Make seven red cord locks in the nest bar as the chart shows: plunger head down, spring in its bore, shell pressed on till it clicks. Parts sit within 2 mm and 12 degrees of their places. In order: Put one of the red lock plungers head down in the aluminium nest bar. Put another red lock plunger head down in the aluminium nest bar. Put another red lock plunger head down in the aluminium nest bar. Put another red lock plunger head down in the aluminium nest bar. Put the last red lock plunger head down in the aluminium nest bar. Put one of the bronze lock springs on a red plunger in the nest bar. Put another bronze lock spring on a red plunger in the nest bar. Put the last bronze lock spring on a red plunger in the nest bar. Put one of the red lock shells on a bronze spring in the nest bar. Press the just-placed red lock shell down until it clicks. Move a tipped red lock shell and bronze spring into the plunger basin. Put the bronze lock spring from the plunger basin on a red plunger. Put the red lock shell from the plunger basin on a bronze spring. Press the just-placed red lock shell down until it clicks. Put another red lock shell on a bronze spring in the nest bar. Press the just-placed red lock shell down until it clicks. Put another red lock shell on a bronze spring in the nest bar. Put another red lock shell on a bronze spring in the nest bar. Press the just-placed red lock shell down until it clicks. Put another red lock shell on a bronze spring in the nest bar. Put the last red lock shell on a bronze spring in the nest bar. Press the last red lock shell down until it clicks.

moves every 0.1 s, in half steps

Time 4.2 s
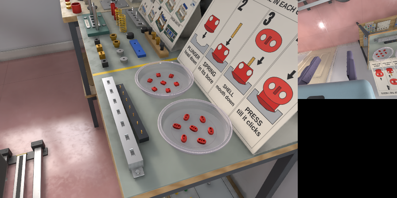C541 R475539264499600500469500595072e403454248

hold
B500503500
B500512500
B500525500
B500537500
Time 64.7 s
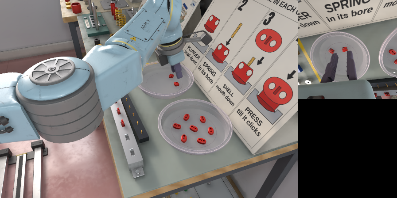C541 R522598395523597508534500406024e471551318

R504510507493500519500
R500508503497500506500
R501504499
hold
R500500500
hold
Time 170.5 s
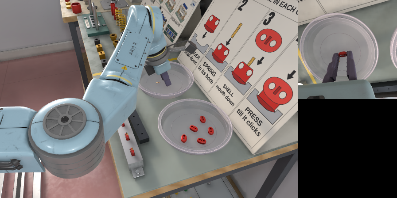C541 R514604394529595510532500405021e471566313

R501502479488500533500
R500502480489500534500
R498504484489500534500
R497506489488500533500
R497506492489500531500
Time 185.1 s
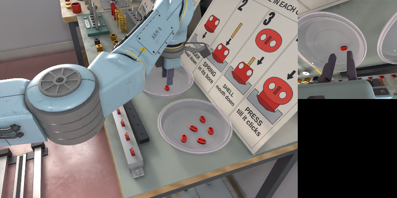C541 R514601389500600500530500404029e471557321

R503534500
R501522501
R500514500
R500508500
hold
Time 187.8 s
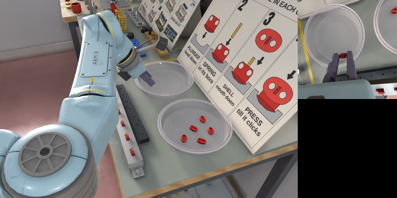C541 R501597386556581519531501405021e471563296

R456490491509500467500e497510480
R456490491509500467500e497514486
R456490491509500467500
R457492492511500466500
R459492491511500466500
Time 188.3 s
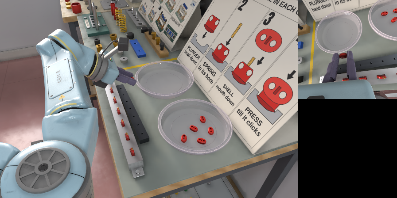C541 R490594384576560526532501405021e470567292

R462494491509500467500e497530500
R465496494509500467500e494544506
R467498493509500467500
R470498493509500467500
R474500495511500466500
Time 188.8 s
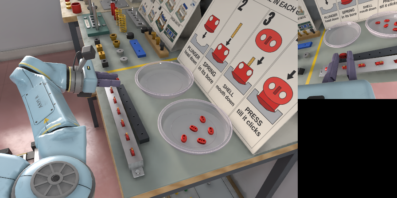C541 R479592381591529531532500405021e469577293

R480502498511500466500
R486504497509500467500
R490504499509500470500
R493508499505500480500
R494508500
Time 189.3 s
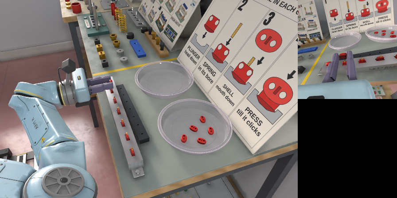C541 R475593381595500532532499405021e467583295

R497506500
hold
hold
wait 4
R500504500
R500508500500502500500
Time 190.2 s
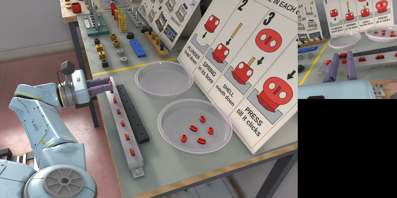C541 R475594381595500532532499405021e467584295

R500510500
R500510500
R500508500
R500506500
hold
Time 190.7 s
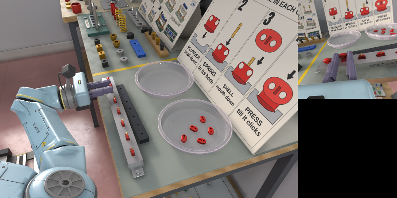C541 R475596381595500531531499405021e466586295

hold
hold
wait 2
R500500500500500500510
hold
hold
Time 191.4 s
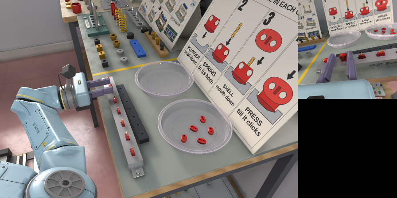C541 R475597381595500531531499405031e466586295

hold
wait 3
R500500497e503492500
R500498497
R501492499500500500497
R500488500
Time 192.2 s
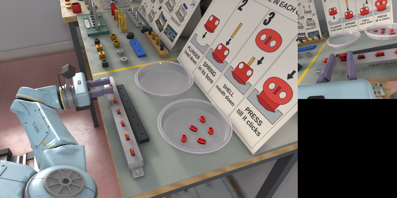C541 R475596381595500531531499405030e467585295

R500486500
R500488503
R500492508503500500500
R499496510
R500500506
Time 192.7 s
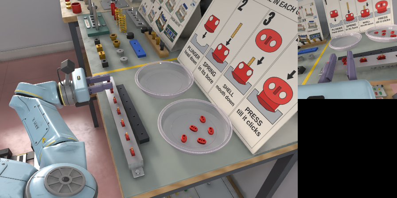C541 R475593382595500531531500405028e467585296

hold
hold
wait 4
R500500500500498500486
hold
R500500500500500500500
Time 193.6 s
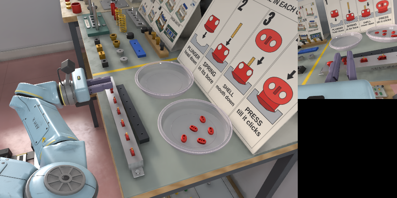C541 R475594382595500532532500405014e467584296

hold
hold
R500502500
R500504500
R500504500
R500504500
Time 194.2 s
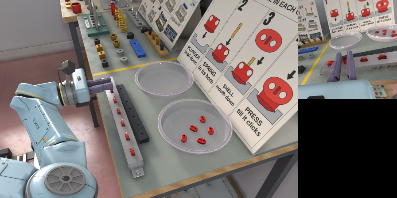C541 R475594382595500532532500405014e467584296

R500504500
R500504500
R500506500
hold
hold
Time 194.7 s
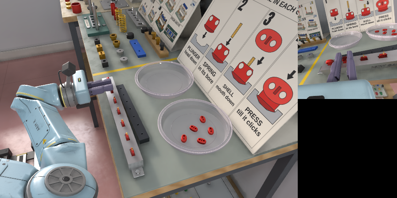C541 R475595382595500532532500405014e467585296

hold
hold
hold
R500496500
R500494500500500500506
hold
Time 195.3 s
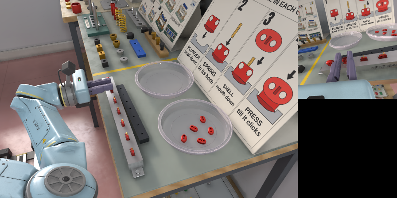C541 R475595382595500532532500405018e467585296

hold
hold
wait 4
R500500500500500500494
hold
hold
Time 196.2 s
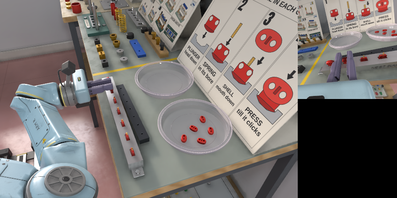C541 R475595382595500532532500405014e467585296

hold
R500502500
R500504500
R500506500
R500506500
hold
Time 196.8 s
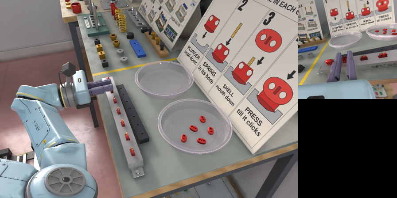C541 R475596382595500532532500405014e467585296

hold
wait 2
R500500500
R500496500
R500494500500500500514
hold
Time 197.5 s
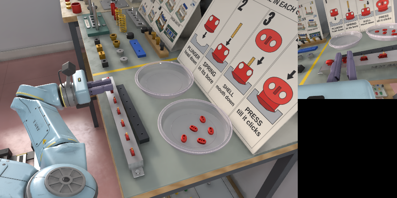C541 R475595382595500532532500405016e467585296

hold
hold
hold
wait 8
R500500500500500500485
hold
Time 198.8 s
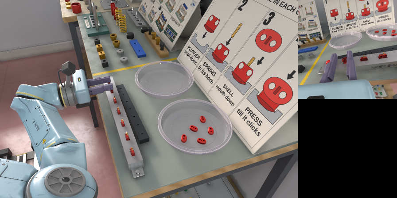C541 R475595382595500532532500405020e467585296

hold
hold
hold
R499502501500498500500
R499504501500496500500
R500504500
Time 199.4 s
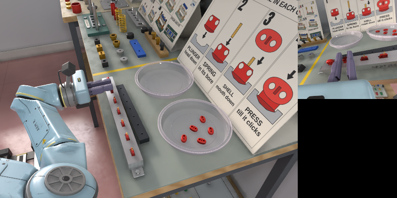C541 R475595382594500533533500406013e467584296

R500504500
hold
hold
hold
R500498500
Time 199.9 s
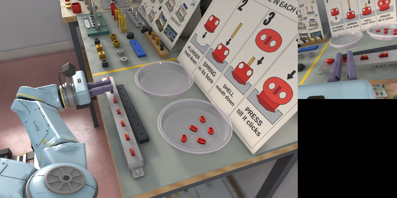C541 R475596382594500533533500406013e467584296

R500494500e503490503
R500494500500500500515
hold
hold
hold
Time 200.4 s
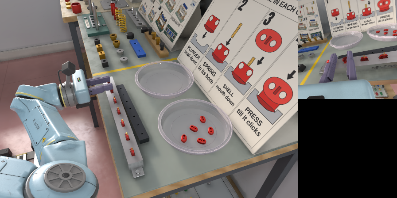C541 R475595382594500533533500406028e467583296

hold
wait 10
R500500500500500500485
hold
hold
hold
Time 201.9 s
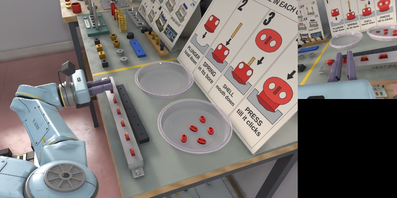C541 R475595382594500533533500406013e467583296

hold
R500502500
R500504500
R500506500
R500506500
hold
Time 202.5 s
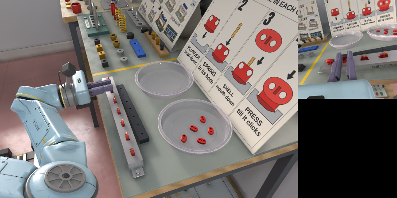C541 R475595382594499533533500406013e467583296

hold
hold
R501498501
R501494501
R500492500500500500515
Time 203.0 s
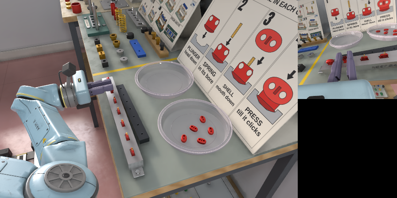C541 R475595382594500533533500406013e467583296

hold
hold
hold
hold
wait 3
R500492500
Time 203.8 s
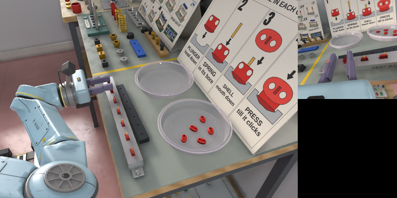C541 R475595382594500533533500406028e467583296

R500484500500500503500
R506482497499500516500
R510488493498500528500
R514492486499502535500e501482476
R520494483498502537500e502476469
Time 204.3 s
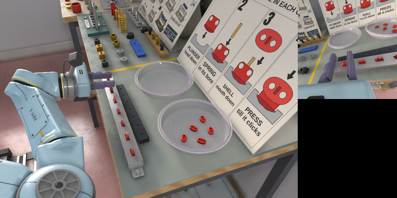C541 R477591380592520532532506405028e468580293

R526496476498502537500e502464460
R532498470498504537500e501460456
R538498464498504537500e496458449
R543500461498504537500
R545502460499504535500
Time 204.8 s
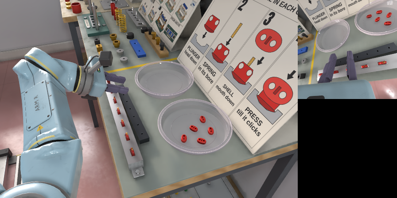C541 R487591371581551529525514404028e467570280

R546504458496506535500e489470448
R547504454496506535500e486476454
R552506452496506535500e487476456
R552506452496508535500e490476468
R550508454495508534500e491478472
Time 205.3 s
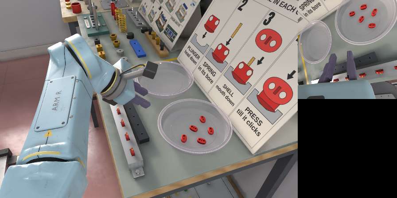C541 R501593359562576522514517402028e464563268

R550508454495508534500e493478479
R547508457495508534500e497480492
R545510460494510535500e501480501
R543510461492510534500
R540510464492510534500
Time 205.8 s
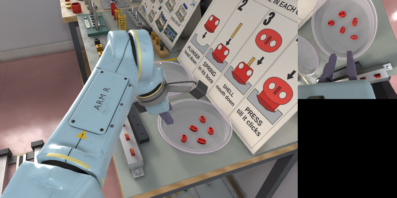C541 R513595347535593512500513401028e464557266

R535510467492510534500
R529510473491510533500
R524510478491510533500e513480538
R517510486489510534500e513488544
R508508491488510530500
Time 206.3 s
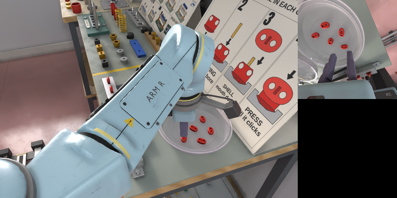C541 R519598341505600502488503401028e467551275

R504506496493506519500
R501508499
R501506499
hold
hold
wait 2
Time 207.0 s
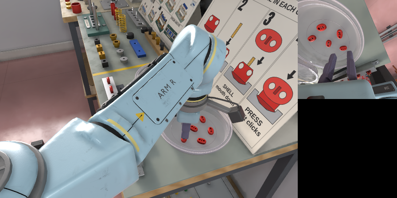C541 R520599341500600500487500401028e468550279

R503518500
R504534501
R504534501
R500522500
R500514500e500518497
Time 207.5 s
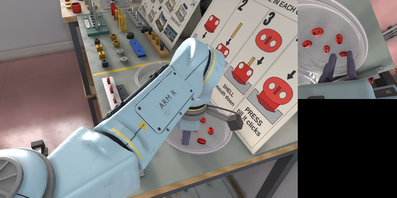C541 R520606341500600500486500401028e468553279

R500508500
hold
hold
R500500500500500500491
hold
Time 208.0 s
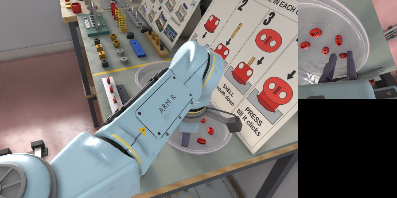C541 R520607341500600500486500401024e468555279

hold
hold
R500500500500500500496
hold
hold
R500492500
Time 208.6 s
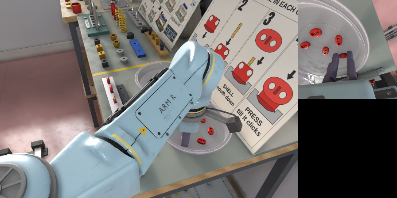C541 R520607341500600500486500401021e468555279

R500484500500498497500
R497482503504496487500
R493484504508492474500e489512459
R486482509509490467500e486520451
R482482513509490467500
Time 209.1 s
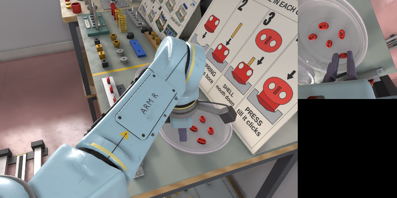C541 R519602342516599505492506401021e466556272

R476482519509490467500
R469484520509490467500
R465484525508490466500e487522471
R462484528508490466500e490524479
R459486530508492466500e493522487
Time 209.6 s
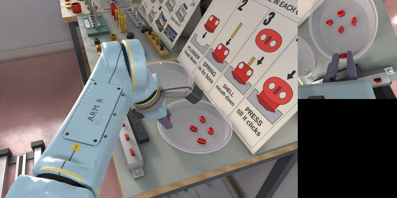C541 R510597348545588516505515401021e462560264

R457486530505492466500e496520493
R455488532505492466500e499520501
R454488533505492466500e500522503
R454488533504492465500e503526511
R454492533504494465500e506528520
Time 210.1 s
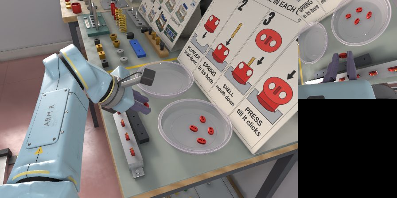C541 R498593357570568524518516403021e462566264

R455494532504494465500e506530528
R457494530501494465500e508532532
R459496530501496465500e509534537
R461496529504496465500e506538537
R465498525504496465500
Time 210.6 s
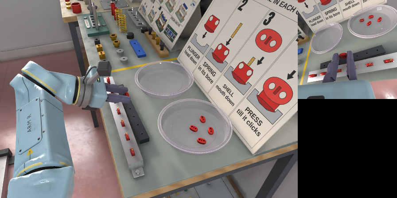C541 R486592365587541529527511404021e464575272

R466500523502496463500
R473502519501498465500
R479504516501498465500
R486508512501498462500
R490508507501500465500
